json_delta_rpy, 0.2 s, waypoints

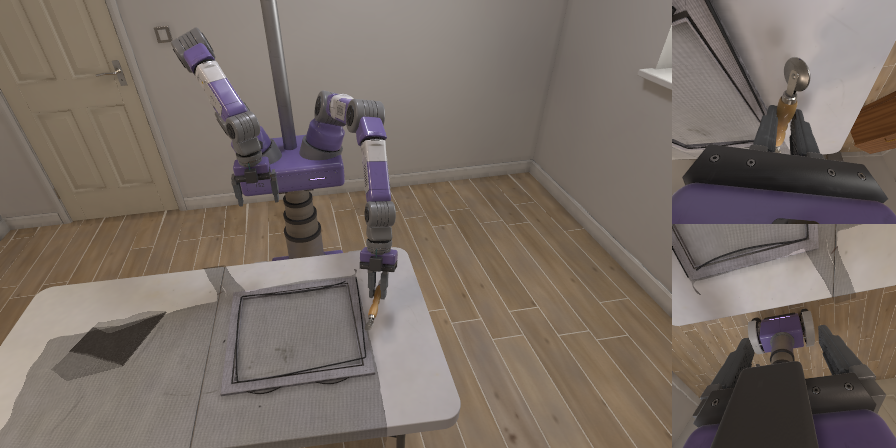R 421 -87 263, 0 0 -100, 0 -100 0, 94. L 664 222 66, 37 -11 -92, 36 93 4, 22. Camera 1481 95 904, -81 3 -58, 9 99 -8

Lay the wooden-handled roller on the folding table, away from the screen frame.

{"left": {"position": {"x": 11.7, "y": 34.1, "z": -6.9}, "rotation": {"roll": -1.3, "pitch": 1.3, "yaw": 15.5}, "grip": 0.11}}
